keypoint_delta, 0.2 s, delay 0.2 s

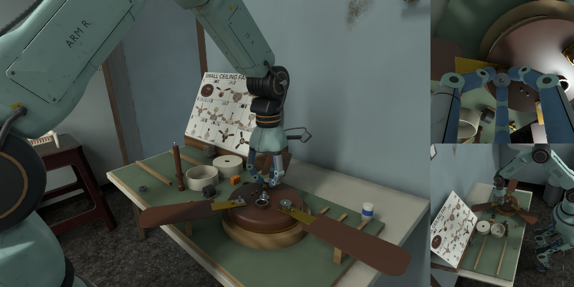R 112 342 623, 0 100 0, -62 0 -78, 20, tips 0 -19 146, 15 9 146, -16 9 147. Base. Camera 1198, -3 35 94, 100 8 0

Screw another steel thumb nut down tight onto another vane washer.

R499499501488500511514500488t500498500i502501500m498501500 B500500500
